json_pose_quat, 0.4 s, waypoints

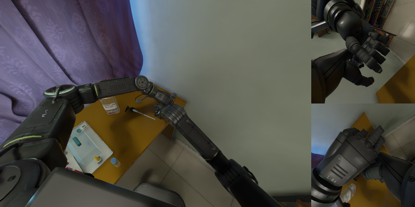R 503 131 933, 38 90 -20, 39 -36 -85, 0, tips 17 54 89, 18 34 60, 5 33 59, -8 31 55, -18 31 45. L 540 55 919, 41 -34 -85, 43 89 -15, 30, tips 17 -10 104, 17 -48 87, 4 -57 96, -8 -34 56, -18 -33 50. Base. Head 14 49. Camera 130 21 1397, 64 16 -75, 25 -97 0
{"right": {"position": [0.503, 0.131, 0.933], "rotation": [0.565, -0.774, -0.049, -0.281], "gripper": 0.000, "thumb": [0.017, 0.054, 0.089], "index": [0.018, 0.034, 0.060], "middle": [0.005, 0.033, 0.059], "ring": [-0.008, 0.031, 0.055], "little": [-0.018, 0.031, 0.045]}, "left": {"position": [0.540, 0.055, 0.919], "rotation": [0.246, 0.195, 0.941, -0.129], "gripper": 0.030, "thumb": [0.017, -0.010, 0.104], "index": [0.017, -0.048, 0.087], "middle": [0.004, -0.057, 0.096], "ring": [-0.008, -0.034, 0.056], "little": [-0.018, -0.033, 0.050]}, "base": [0.000, 0.000, 0.000], "head": [0.251, 0.849]}

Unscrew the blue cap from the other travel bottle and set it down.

{"right": {"thumb": [0.022, 0.070, 0.074], "index": [0.017, 0.032, 0.057], "middle": [0.005, 0.039, 0.056], "ring": [-0.008, 0.035, 0.049], "little": [-0.017, 0.032, 0.045]}, "left": {"position": [0.540, 0.054, 0.919], "rotation": [0.243, 0.193, 0.942, -0.128], "gripper": 0.035, "thumb": [0.016, -0.012, 0.105], "index": [0.018, -0.056, 0.099], "middle": [0.005, -0.065, 0.105]}, "head": [0.248, 0.848]}
